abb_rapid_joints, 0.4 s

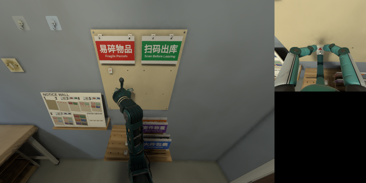R joints -97 40 123 24 -73 119, -6 585 408, 7 94 -34, 85 -23 -47, 20, tips 0 -18 151, 16 9 151, -16 9 151. Torso joints 594. Base. Head 86 33. Camera 36 89 734, 6 84 -54, 100 -7 0
MoveAbsJ [-96.8,39.9,123.4,24.1,-72.5,118.6], vmax, fine, tool0;
g_MoveTo 20.3;
Set_thumb [0.0,-18.4,151.2];
Set_index [15.8,9.1,151.2];
Set_middle [-16.2,9.3,150.6];
Set_torso [594.2];
Set_base [0.0,0.0,0.0];
Set_head [86.0,33.0];

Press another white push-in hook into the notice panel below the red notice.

MoveAbsJ [-95.9,41.6,127.8,26.0,-66.2,112.4], vmax, fine, tool0;
g_MoveTo 18.5;
Set_thumb [0.0,10.8,132.5];
Set_index [-19.2,-12.9,121.2];
Set_middle [17.2,-10.1,125.1];
Set_base [-0.1,0.0,0.0];
